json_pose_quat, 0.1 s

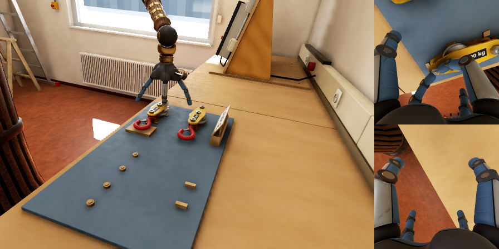R 353 -669 1253, 1 -1 -100, 17 -99 1, 195, tips 0 -110 179, 109 0 179, 0 109 179, -109 0 179. L 555 354 1014, 0 0 -100, 20 -98 0, 13, tips 0 16 163, 116 0 177, 0 -16 162, -121 0 175. Base. Camera 770 -603 1416, -9 88 -47, 99 15 8
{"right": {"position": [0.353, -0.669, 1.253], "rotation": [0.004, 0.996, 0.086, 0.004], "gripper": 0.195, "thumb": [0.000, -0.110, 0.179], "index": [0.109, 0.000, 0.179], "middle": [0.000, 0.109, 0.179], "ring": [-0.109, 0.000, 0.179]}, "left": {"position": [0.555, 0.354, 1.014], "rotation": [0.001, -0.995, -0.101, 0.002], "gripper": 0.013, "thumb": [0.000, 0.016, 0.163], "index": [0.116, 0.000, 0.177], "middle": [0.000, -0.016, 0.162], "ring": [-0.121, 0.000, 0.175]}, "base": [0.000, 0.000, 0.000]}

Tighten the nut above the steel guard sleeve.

{"left": {"position": [0.554, 0.353, 1.014], "rotation": [0.001, -0.994, -0.105, 0.001], "gripper": 0.016, "thumb": [0.000, 0.017, 0.163], "middle": [0.000, -0.018, 0.162]}}
